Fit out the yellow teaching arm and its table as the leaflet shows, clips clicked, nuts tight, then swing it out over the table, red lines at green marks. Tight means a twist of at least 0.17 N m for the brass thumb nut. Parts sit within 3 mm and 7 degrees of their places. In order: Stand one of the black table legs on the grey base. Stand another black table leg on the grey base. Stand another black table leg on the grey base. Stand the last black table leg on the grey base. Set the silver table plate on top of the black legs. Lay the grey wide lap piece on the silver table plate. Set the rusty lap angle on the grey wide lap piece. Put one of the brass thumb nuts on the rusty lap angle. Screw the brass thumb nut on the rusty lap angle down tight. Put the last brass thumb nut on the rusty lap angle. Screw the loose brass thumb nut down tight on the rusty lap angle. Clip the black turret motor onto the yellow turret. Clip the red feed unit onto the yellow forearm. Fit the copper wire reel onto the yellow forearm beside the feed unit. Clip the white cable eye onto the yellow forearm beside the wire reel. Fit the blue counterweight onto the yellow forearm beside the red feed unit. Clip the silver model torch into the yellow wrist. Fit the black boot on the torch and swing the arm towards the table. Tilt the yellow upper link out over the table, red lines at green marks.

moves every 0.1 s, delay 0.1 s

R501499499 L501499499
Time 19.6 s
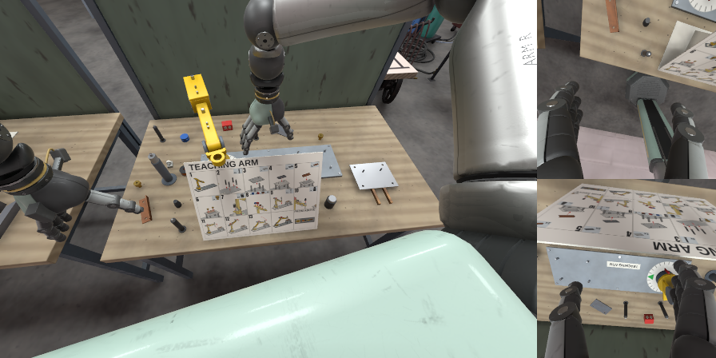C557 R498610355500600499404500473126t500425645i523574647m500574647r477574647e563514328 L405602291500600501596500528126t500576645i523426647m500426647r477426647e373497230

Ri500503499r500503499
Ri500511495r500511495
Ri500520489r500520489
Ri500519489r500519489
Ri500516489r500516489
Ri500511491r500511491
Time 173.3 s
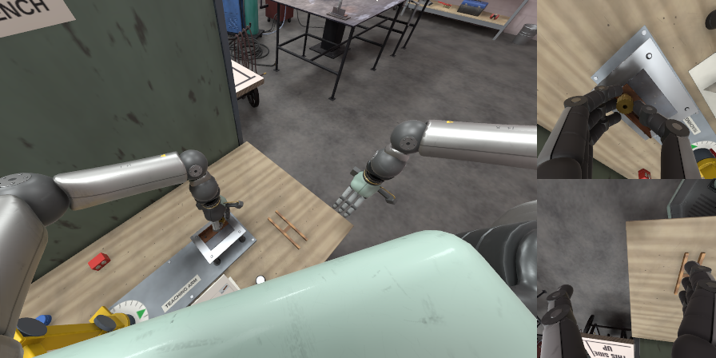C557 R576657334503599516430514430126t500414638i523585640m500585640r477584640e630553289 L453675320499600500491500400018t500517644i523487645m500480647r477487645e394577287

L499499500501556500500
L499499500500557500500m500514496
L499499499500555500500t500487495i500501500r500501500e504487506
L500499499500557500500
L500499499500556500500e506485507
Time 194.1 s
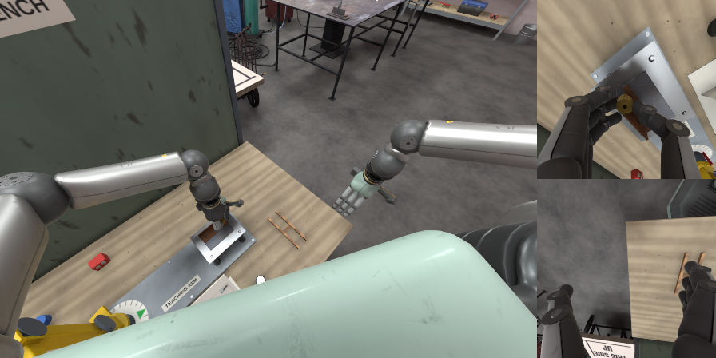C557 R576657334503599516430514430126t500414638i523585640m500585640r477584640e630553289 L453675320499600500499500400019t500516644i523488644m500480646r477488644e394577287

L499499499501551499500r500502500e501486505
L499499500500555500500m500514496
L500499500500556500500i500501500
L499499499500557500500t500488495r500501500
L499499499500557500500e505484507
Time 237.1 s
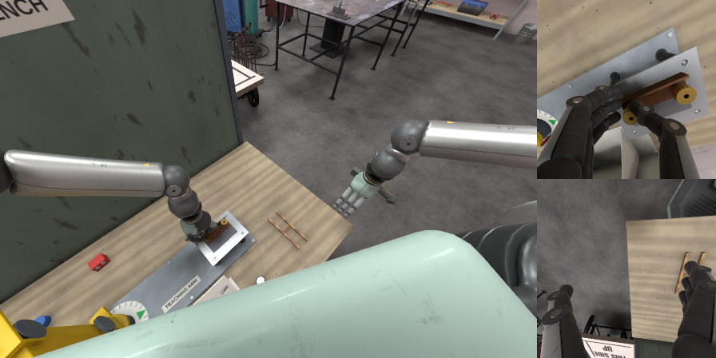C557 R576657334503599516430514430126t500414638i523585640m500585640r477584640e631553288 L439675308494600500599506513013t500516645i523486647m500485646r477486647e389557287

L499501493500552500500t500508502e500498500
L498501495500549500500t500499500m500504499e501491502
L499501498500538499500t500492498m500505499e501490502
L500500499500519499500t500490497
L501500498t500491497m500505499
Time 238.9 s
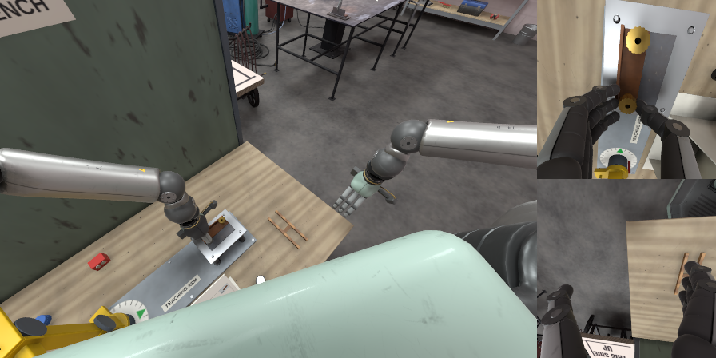C557 R576657334503599516430514430126t500414638i523585640m500585640r477584640e630553289 L439676306497600502575504434022t500520645i523481647m500481647r477482647e388554287

L499497501500494498500t500500498i500495500m500501497
L499498499500482499500t500502499i500495501m500498499
L499499498500468500500t500502500i500497502m500497501
L498500498499455500500t500504501m500496502
L499500499499447500500t500505502i500499501m500496502
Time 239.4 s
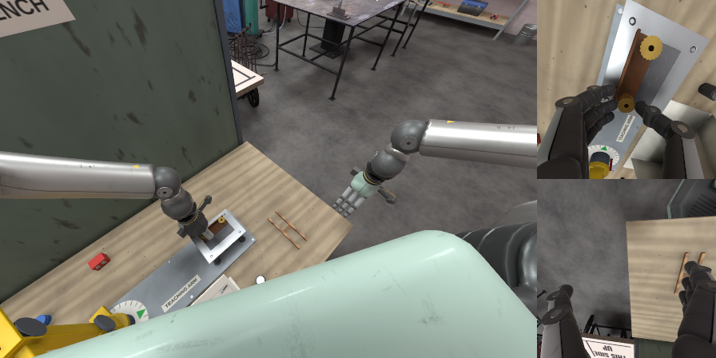C557 R576657334503599516430514430126t500414638i523585640m500585640r477584640e630553289 L438675307500600500590500457024t500522642i523476646m500479644r477475647e385555285

L499500498500444501500t500504502
L499499498500444501500m500498501
L500499498500444500500
L500499499500445500500e497510495
L500500498500444500500
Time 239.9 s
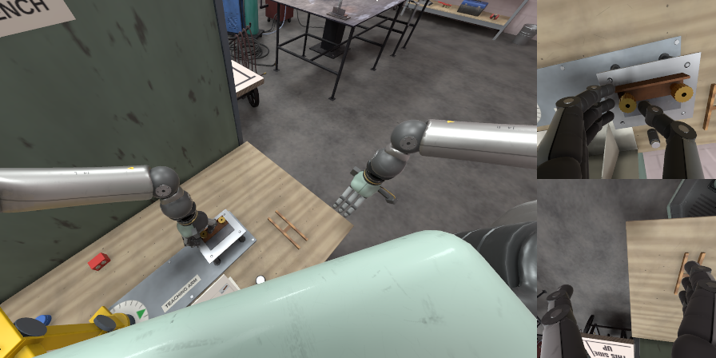C557 R576657334503599516430514430126t500414638i523585640m500585640r477584640e631553289 L438674307501600500583500555033t500526644i523475647m500475647r477475647e381563281

L500500499500443500500
L499500498500443500500
L500499499500445500500e499510496
L500499499500445500500
L500500499499443500500
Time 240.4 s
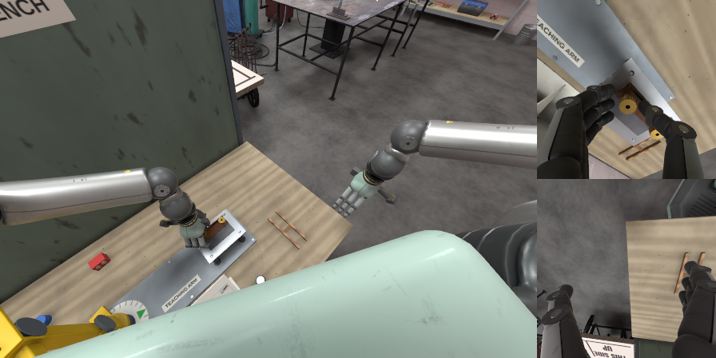C557 R576657334503599516430514430126t500414638i523585640m500585640r477584640e631553289 L439675307501600501493499600034t500526644i523475647m500475647r477475647e379569277

L500500499499443500500
L499499499500444500500e500508497
L499499499500445500500
L500500499500445500500
L500500499500445500500e502504500
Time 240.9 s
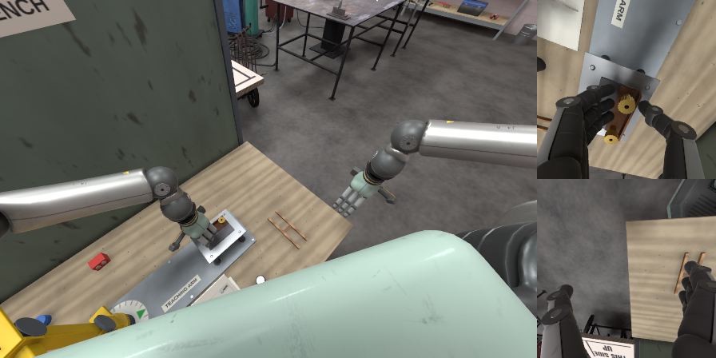C557 R576657334503599516430514430126t500414638i523585640m500585640r477584640e631553289 L439675307501600501409500541034t500526644i523475647m500475647r477475647e378574275

L500499500500445500500e503497504
L500499500500445500500
L499500499500445500500e502498503
L499500499499444500500e501497503
L499499499500444499500e501499501
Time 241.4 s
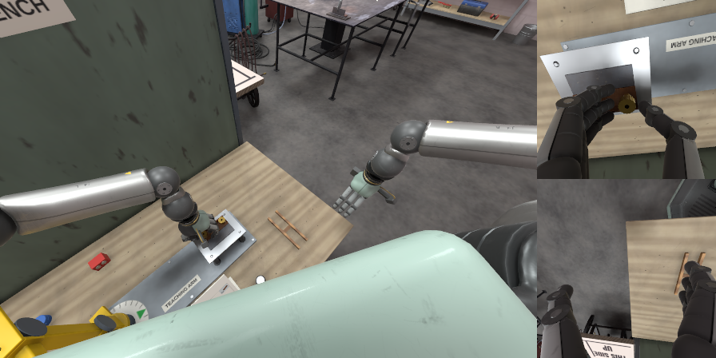C557 R576657334503599516430514430126t500414638i523585640m500585640r477584640e630553289 L439675307499600501419500441034t500526644i523475647m500475647r477475647e379575275

L499499498500443500500e501497502
L499499499500447500500
L499500499500457500500
L498500498500469500500e500503499
L499499499500485500500
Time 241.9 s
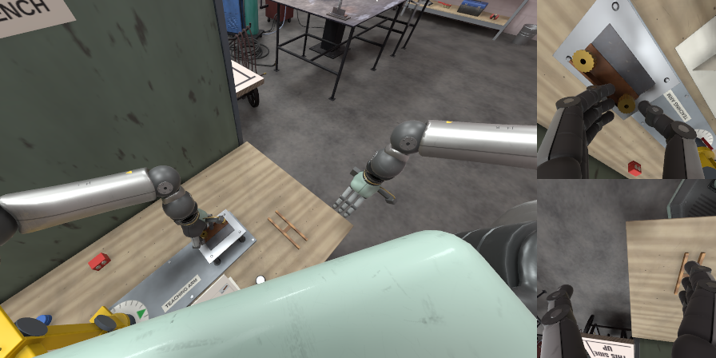C557 R576657334503599516430514430126t500414638i523585640m500585640r477584640e630553289 L439675307499600500505500400034t500526644i523475647m500475647r477475647e379576275

hold
hold
L499499499500500500500
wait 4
L500500498t500498501i500503500m500503500r500503500
L500500498501500499500t500495501i500507500m500506500r500507500
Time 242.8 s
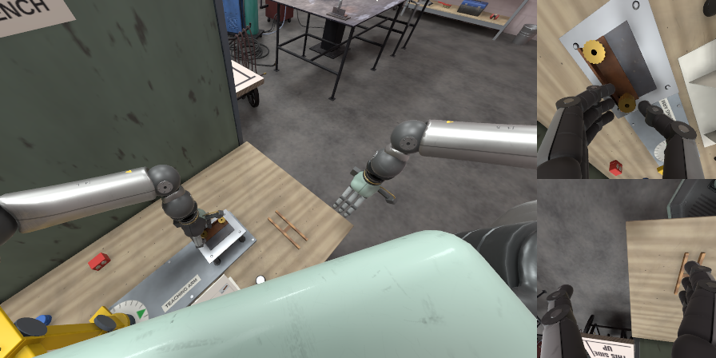C557 R576657334503599516430514430126t500414638i523585640m500585640r477584640e630553289 L439675307499600500518500402034t500526644i523475647m500475647r477475647e379576275

Lt500492500i500505500m500506500r500510500
L499500498t500495500i500506500m500505500r500505500
Lt500494500i500505500m500505500r500505500
L500500498500503500500t500497499i500501499m500501499r500502499
L499500498500515500500t500492496i500503498m500505498r500504498
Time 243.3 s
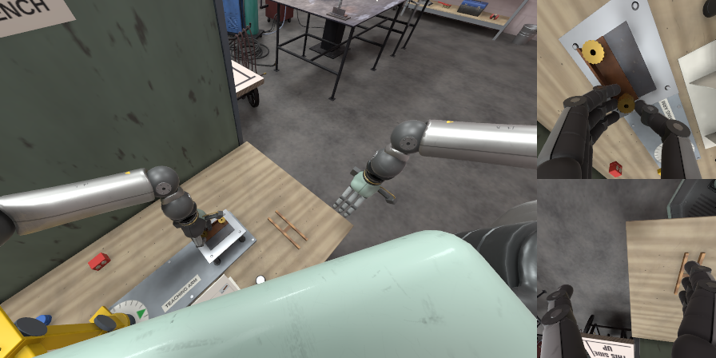C557 R576657334503599516430514430126t500414638i523585640m500585640r477584640e631553289 L439675307500600501518501402021t500520645i523483647m500481647r477484647e379576275

L499500499500529500500t500486494i500505497m500508497r500507497
L499500499500542500500t500485494i500506498m500510497r500507498
L499499499501552500500i500505499m500511497e501490505
L499499500501556500500m500513496
L499499500500557500500i500503500m500514496r500502500
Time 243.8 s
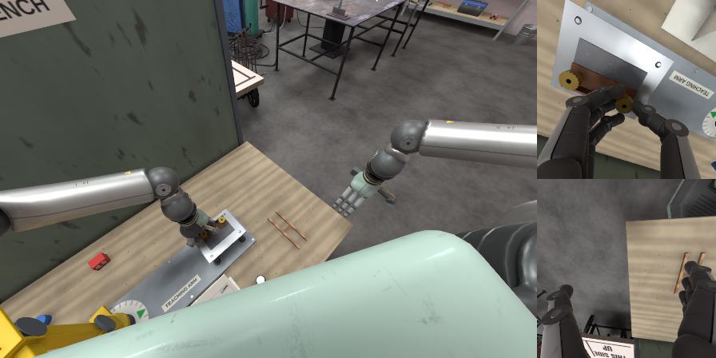C557 R576657334503599516430514430126t500414638i523585640m500585640r477584640e631553289 L438675307500600501449501414018t500515644i523489644m500480647r477492644e379573276

L500500499500557500500e502488506
L500499500500558500500m500515496
L500499499500557500500
L500500499500557500500e504489507
L500500499500557500500
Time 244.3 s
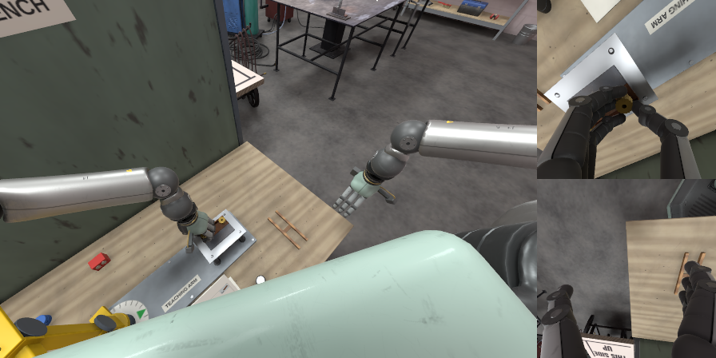C557 R576657334503599516430514430126t500414638i523585640m500585640r477584640e631553289 L438675307501600501400500504018t500515644i523492644m500480647r477493644e380568278

L500499498500558500500t500489496
L500499498500557500500e506486508
L500500498501558500500t500490496i500499500
L500500498501558500500t500490496m500513495
L500500498500556500500t500491497m500513496r500499501
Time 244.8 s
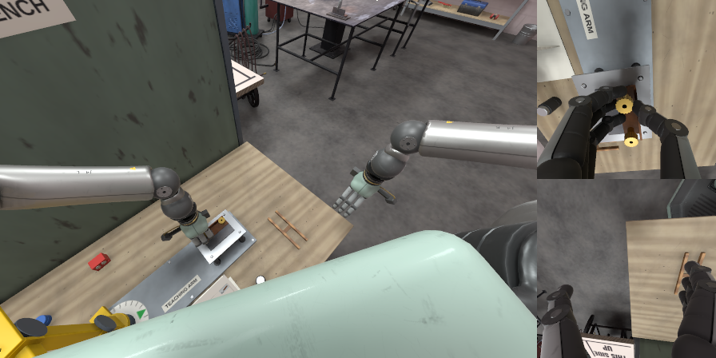C557 R576657334503599516430514430126t500414638i523585640m500585640r477584640e630553289 L438675307501600500458500591018t500516644i523491644m500480647r477493644e383561282

L500500498500556500500e505495505
L499500498501558500500r500499500
L499500498501556500500i500499501e502498502
L499500498501557500500t500491497m500512497e502502501
L499500498501557500500e500501500
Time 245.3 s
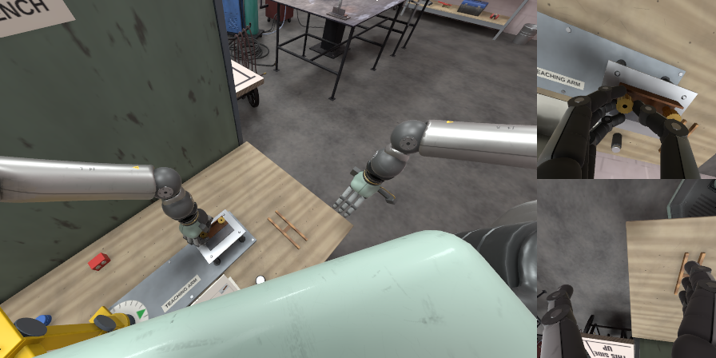C557 R576657334503599516430514430126t500414638i523585640m500585640r477584640e630553289 L439675307500600500560500580018t500516644i523490644m500480647r477492644e385557285

L499500498500557500500t500492497e499500500
L499500499500557500500m500511496e500502500
L499500499501556500500i500499500r500499500e500501500
L499500498501556499500t500493498r500499501
L499500498500556499500m500510497
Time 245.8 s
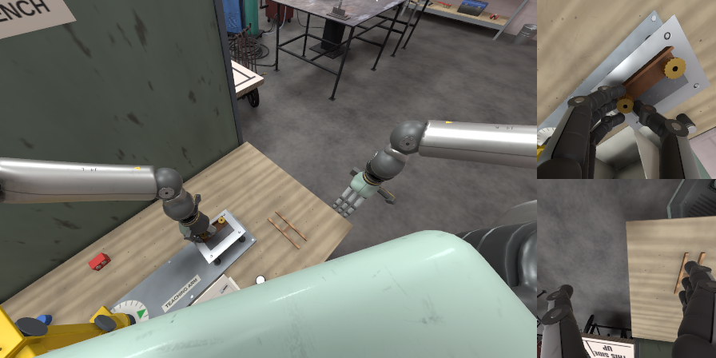C557 R576657334503599516430514430126t500414638i523585640m500585640r477584640e630553289 L439676307500600500599500485018t500517645i523489645m500481647r477492644e385558285

L499500499500547500500t500492497m500511497
L499500499501536500500t500491497
L499500499501521500500i500501500
hold
Lt500492498
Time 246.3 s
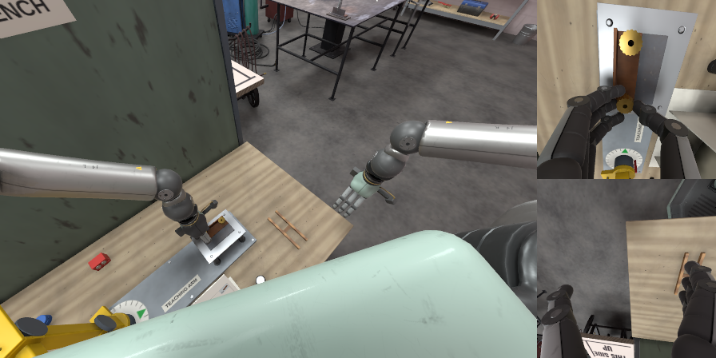C557 R576657334503599516430514430126t500414638i523585640m500585640r477584640e630553289 L439675307499600501569501427019t500517645i523489645m500481647r477491645e387554287

Lt500493498i500499500
Lt500495498i500499500m500508498
L499500500t500498499i500499500m500503499
L499499500t500500499m500499500
L498499500r500499500
L498499500500498500500t500500499i500499500m500499500r500498500
L498499500500486500500t500501500m500499500
L499499499500471500500t500502500i500497500m500496500r500496500
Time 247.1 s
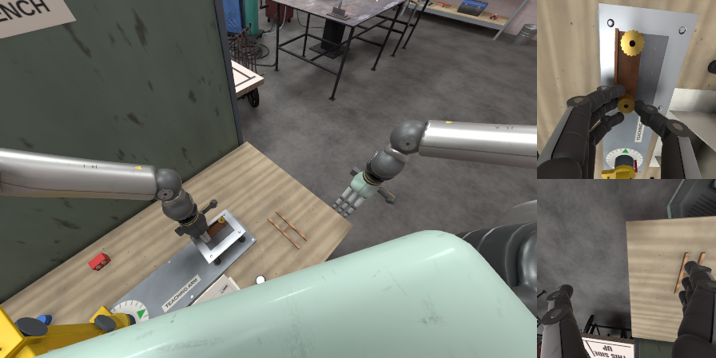C557 R576657334503599516430514430126t500414638i523585640m500585640r477584640e630553289 L438675307499600500570501428022t500520645i523488645m500480647r477490645e387554287

L499499499500457500500t500506500i500491501m500494500r500490501
L499499499500447500500t500508500i500489501m500494500r500487501
L500500498500444500500t500508499i500491501m500497499
L500500498500443500500t500503500i500494501e495511495
L499500498500442500500t500499500m500501500
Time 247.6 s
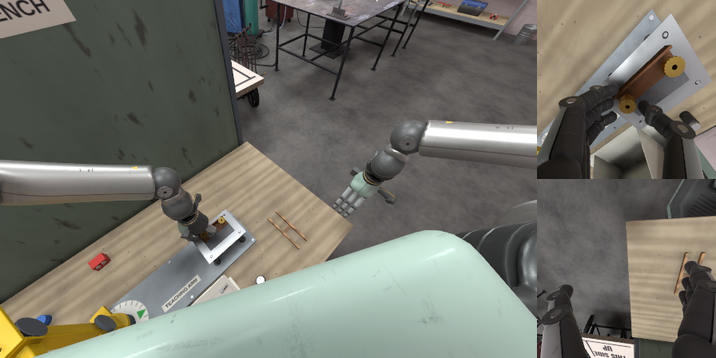C557 R576657334503599516430514430126t500414638i523585640m500585640r477584640e630553289 L438675307500600500600500502036t500527645i523478646m500474647r477478646e384560283

L500499498500442500500t500498500r500498500
L500499498500442500500
L500500498499443500500m500501500
L500500499500442500500e497510495
L500499499500443500500
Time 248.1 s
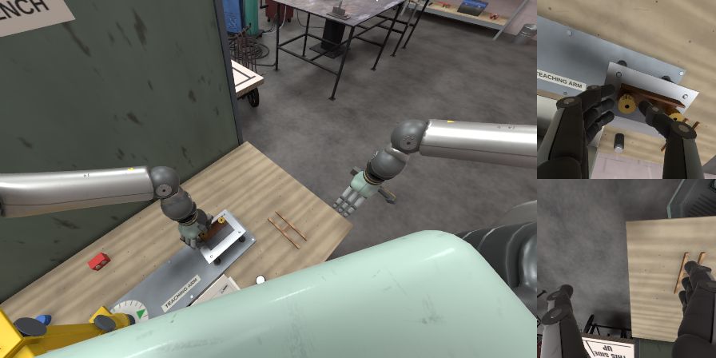C557 R576657334503599516430514430126t500414638i523585640m500585640r477584640e631553289 L438675307500600500543500590035t500527645i523475647m500474647r477475646e381566280

L500499499500443500500
L499500499500443500500
L500500499500443500500e499510496
L500500499499444500500
L500499500500443500500
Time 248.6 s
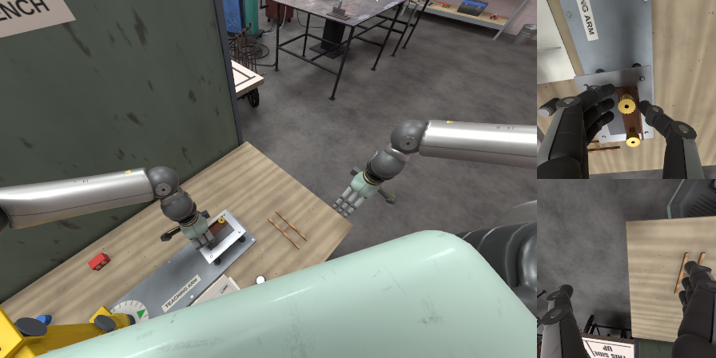C557 R576657334503599516430514430126t500414638i523585640m500585640r477584640e631553289 L439675307500600500440500580035t500527645i523475647m500475647r477475646e379572276

L499499499500442500500
L499499499500443500500e500509496
L499500499500442500500e501498502
L500500499500443500500
L500499499500444500500e501501501
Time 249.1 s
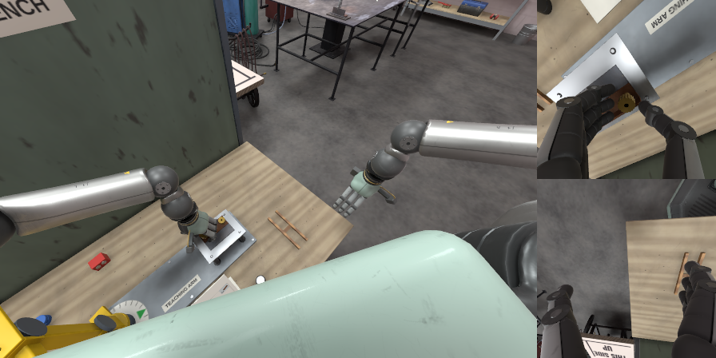C557 R576657334503599516430514430126t500414638i523585640m500585640r477584640e631553289 L439675307500600501401500483035t500527645i523475647m500475647r477475646e379576275

L499500499499443500500e501496503
L499500499500443499500
L499499500500442500500e500498501
L499499498500445500500t500499500i500502500m500502500r500501500e501496503
L500499498500453500500t500495500i500505500m500506500r500505500
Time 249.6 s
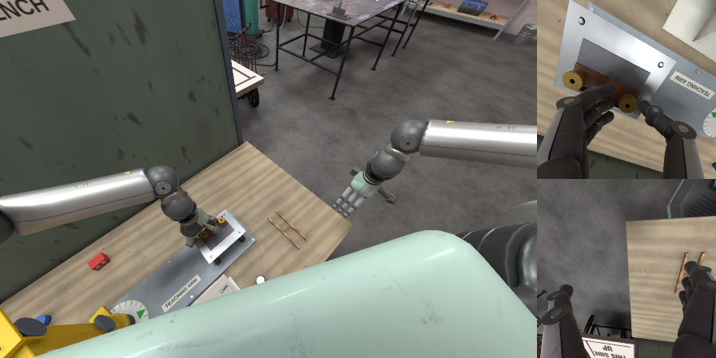C557 R576657334503599516430514430126t500414638i523585640m500585640r477584640e631553289 L439675307500600500469500405035t500527645i523475647m500475647r477475646e379575275

L500501497500464500500t500492500i500505500r500508500
L499500498500480500500i500505500m500506500r500509500
L499500497500494500500i500505500m500506500r500504500
L499500498500499500500t500498500i500505500m500505500r500504500
Lt500495498i500502499m500503498r500501499
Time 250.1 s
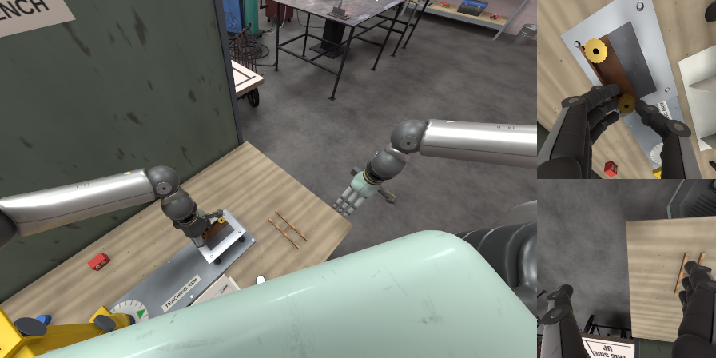C557 R576657334503599516430514430126t500414638i523585640m500585640r477584640e631553289 L439675307500600501523501403021t500520645i523482647m500481647r477483646e379577274

Lt500489495i500504498m500506497r500504498
Lt500483493i500506497m500509496r500506497
Lt500485494r500505498
Lm500512496r500504499
Li500502500m500514496
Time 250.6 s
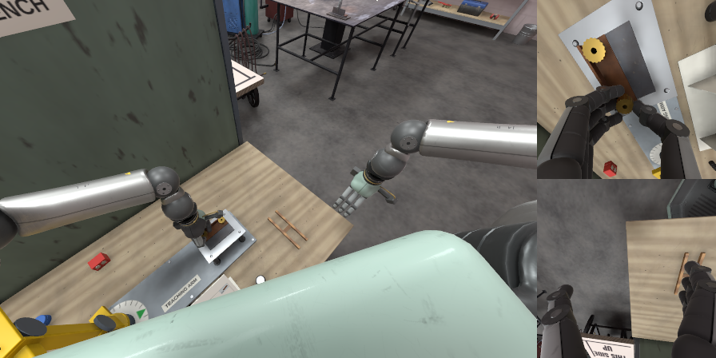C557 R576657334503599516430514430126t500414638i523585640m500585640r477584640e630553289 L439675306500600500523500403018t500516643i523489644m500480647r477489644e379577274

hold
Lr500501500
Lt500488496i500501500
L499499499500508500500
L499499499500521500500e500493503
L499500499500536499500
L499500499500548499500t500487495i500501500m500516495r500501500
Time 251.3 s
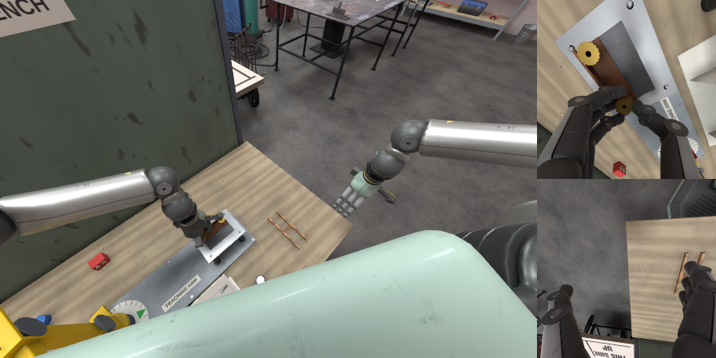C557 R576657334503599516430514430126t500414638i523585640m500585640r477584640e630553289 L438675307499600501508501400018t500516644i523491644m500480647r477491643e379576275

L499499499501555500500e501490505
L500499499501558500500
L499500499500557500500t500489495
L500500499500556500500t500489496m500515496r500500501e503488507
L500499500500558500500t500490496i500499500
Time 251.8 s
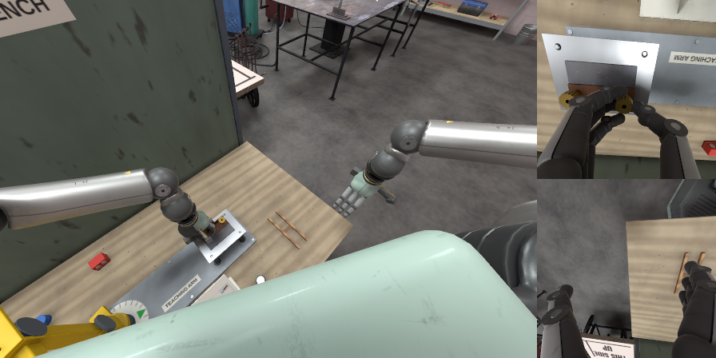C557 R576657334503599516430514430126t500414638i523585640m500585640r477584640e631553289 L438675307500600501420501440018t500515644i523492644m500480647r477492643e379571277

L500499499500558500500r500499501
L500500499500557500500t500491497i500498501m500513496e505490507
L500500499501558500500t500492497m500511497r500498500
L501500498501558500500t500493498i500498501e506488508
L500500498500557500500t500494498m500510497
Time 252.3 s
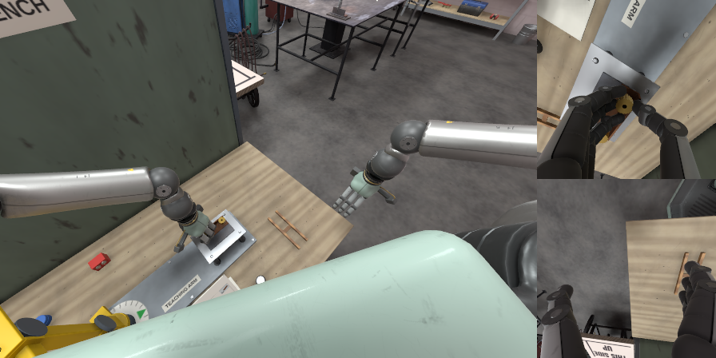C557 R576657334503599516430514430126t500414638i523585640m500585640r477584640e631553289 L438676307501600501410500543018t500516645i523490645m500480647r477491645e381565280

L500500498500557500500m500512497r500499501
L500500498500558500500r500499501e509488509
L500500498501558500500m500511497
L500500498501557500500i500499500e503496503
L500500498500557500500t500494498m500510497
